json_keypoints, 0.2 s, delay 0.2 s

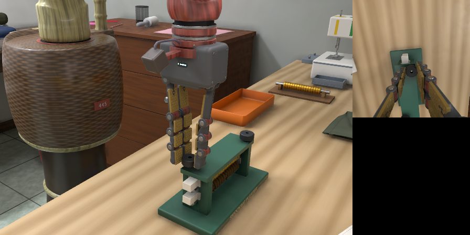R 748 -229 118, 0 0 -100, -100 -4 0, 25. Camera 1055 -620 383, -61 70 -38, 75 66 1
{"arm": {"points": [747.7, -229.4, 238.5, 770.1, -228.3, 118.5, 725.0, -230.0, 118.5]}}

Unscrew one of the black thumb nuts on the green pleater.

{"arm": {"points": [747.0, -229.3, 239.5, 758.4, -213.4, 119.5, 734.8, -244.9, 119.6]}}
